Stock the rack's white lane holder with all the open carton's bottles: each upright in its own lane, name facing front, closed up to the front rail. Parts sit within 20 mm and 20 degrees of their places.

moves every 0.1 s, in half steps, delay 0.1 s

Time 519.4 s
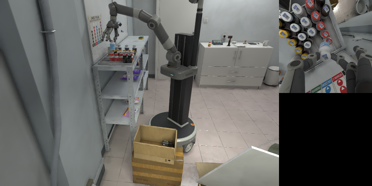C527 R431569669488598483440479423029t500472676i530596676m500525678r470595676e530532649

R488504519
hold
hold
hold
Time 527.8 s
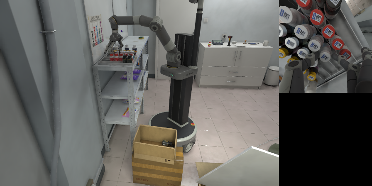C527 R441597666500600500424500435040t500467676i530616664m500530678r470617664e534534634

R520448470502490502500i500505496r500505496
R543460439504478502500
R561478413506472502500i500501499e589456511
R568494401506468500500e597448544
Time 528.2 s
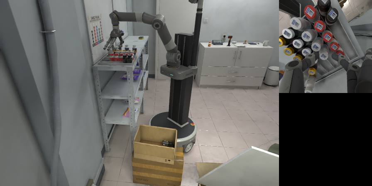C527 R445587660498600501430500429040t500467676i530624658m500530678r470624657e541530635

R570500397506464500500e590454557
R575498396506464500500i500502498
R579500392506464500500
R579502394508462499500
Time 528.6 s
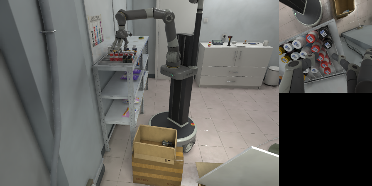C527 R461586638496600505450502413040t500467676i530623659m500530678r470624657e561520645

R578502398508464499500
R576504398506464498500
R577510396506464496500
R576518398508464497500
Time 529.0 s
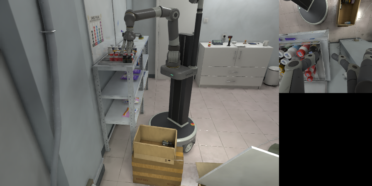C527 R478587615493599510477508403040t500467676i530623659m500530678r470624657e570517653

R572536401508464497500
R568552407508464497500
R561568413508464497500
R557582418508464497500
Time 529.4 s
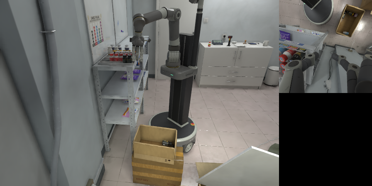C527 R494594593492599515504515401040t500467676i530623659m500530678r470624657e573517649

R552594428506464496500e513512443
R543602439506462496500
R536610449508464497500
R530616456508464497500
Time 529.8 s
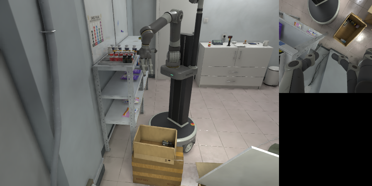C527 R505614577490598519532522408040t500467676i530623659m500530678r470624657e575520636

R527618460506464494500
R527618462506464494500
R525620462506466494500
R525620460508466495500e500548422
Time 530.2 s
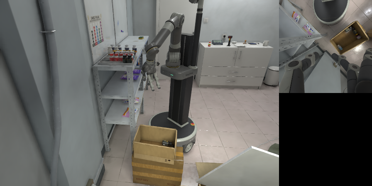C527 R512640568487596524556527422040t500467676i530623659m500530678r470624657e575527620

R525620462508466495500e502556422
R527620462506466494500e498560426
R527618462507468493500
R527618462507470493500
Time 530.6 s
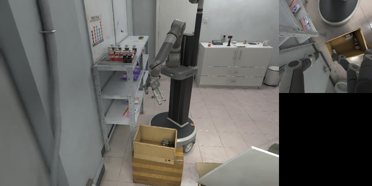C527 R518667559485595528575529441040t500467676i530623659m500530678r470624657e575540602

R527620462506470494500
R527620462508470495500
R527620462509470493500e499590438
R527620460507470493500e501596442
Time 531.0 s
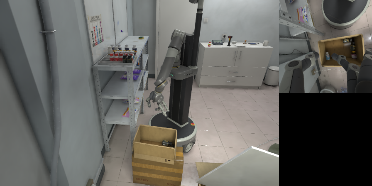C527 R525693551483593532588529462040t500467676i530623659m500530678r470624657e573557587

R527618460507470493500e498600450
R527618462507470493500e496604456
R521616468507476493500e495608461
R516612475504480494500
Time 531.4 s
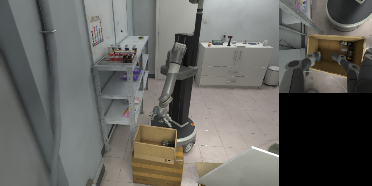C527 R531719543481592535596525485040t500467676i530623659m500530678r470624657e573580575

R509604485502488496500
R503596492498494498500
R496590496
R496586498
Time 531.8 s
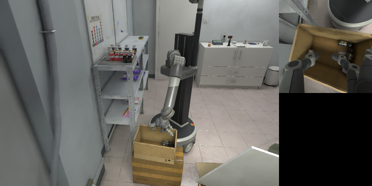C527 R534743539481591537597522496040t500467676i530623659m500530678r470624657e571602570

R498586500
R502584500
R512568495
R525546492
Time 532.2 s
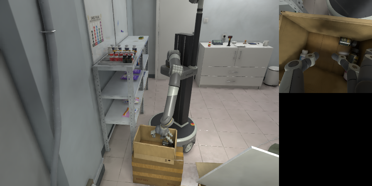C527 R535762539481591536597522496040t500467676i530623659m500530678r470624657e570620570

R521522494
hold
Rr500499500
R500500500500500500500
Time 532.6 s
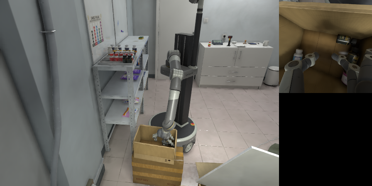C527 R538768538480591536597523496040t500467676i530623659m500530678r470623658e571627571

Rr500502498
hold
hold
hold
